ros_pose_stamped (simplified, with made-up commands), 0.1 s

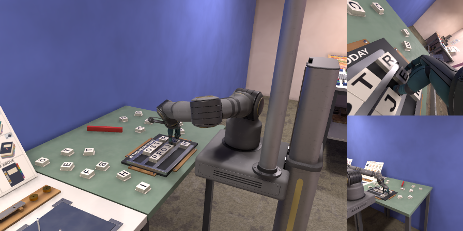R 367 -42 25, 0 0 -100, 0 -100 0, 31, tips 13 9 104, 12 69 105, 5 37 62. Base. Camera -130 993 587, 41 -84 -35, -89 -45 3
pose: {position: {x: 0.3666, y: -0.0421, z: 0.0250}, orientation: {x: -1.000, y: 0.001, z: 0.000, w: 0.001}}
gripper: {position: 0.0308}
thumb: {thumb_x: 0.0131, thumb_y: 0.0093, thumb_z: 0.1044}
index: {index_x: 0.0125, index_y: 0.0686, index_z: 0.1053}
middle: {middle_x: 0.0052, middle_y: 0.0369, middle_z: 0.0619}
base: {forward: 0.0000, left: 0.0000, turn_left: 0.000}

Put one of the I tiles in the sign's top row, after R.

pose: {position: {x: 0.3666, y: -0.0423, z: 0.0299}, orientation: {x: -1.000, y: 0.001, z: 0.001, w: 0.002}}
gripper: {position: 0.0309}
thumb: {thumb_x: 0.0132, thumb_y: 0.0099, thumb_z: 0.1044}
index: {index_x: 0.0125, index_y: 0.0688, index_z: 0.1053}
middle: {middle_x: 0.0047, middle_y: 0.0368, middle_z: 0.0617}
base: {forward: -0.0001, left: 0.0000, turn_left: 0.000}
